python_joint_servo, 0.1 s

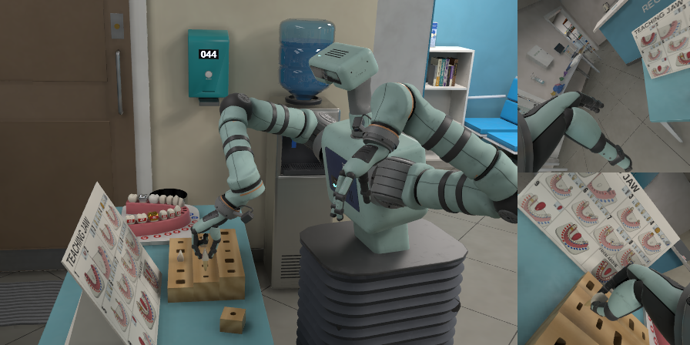R joints 124 18 -103 89 -130 87 -91, 515 90 110, 0 0 -100, 98 -21 0, 4, tips 13 27 104, 14 50 105, 6 38 53. L joints 122 132 -67 127 140 -123 94, 319 449 360, 0 -1 -100, -86 -50 0, 81, tips 13 10 103, 18 -89 104, 3 -90 105. Torso joints 183. Base. Camera 770 1309 736, -29 -90 -32, -96 29 3
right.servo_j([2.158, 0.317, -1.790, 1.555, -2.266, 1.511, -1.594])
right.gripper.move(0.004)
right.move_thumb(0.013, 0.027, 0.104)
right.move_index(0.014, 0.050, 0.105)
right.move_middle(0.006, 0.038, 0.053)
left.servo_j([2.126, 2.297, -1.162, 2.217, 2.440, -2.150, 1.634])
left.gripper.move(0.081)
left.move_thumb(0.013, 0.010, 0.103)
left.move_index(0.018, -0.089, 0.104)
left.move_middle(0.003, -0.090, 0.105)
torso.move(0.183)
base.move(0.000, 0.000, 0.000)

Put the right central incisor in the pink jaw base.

right.servo_j([2.245, 0.355, -1.786, 1.550, -2.173, 1.661, -1.558])
right.gripper.move(0.000)
right.move_thumb(0.014, 0.038, 0.101)
right.move_index(0.015, 0.040, 0.101)
left.servo_j([2.126, 2.297, -1.163, 2.219, 2.438, -2.150, 1.633])
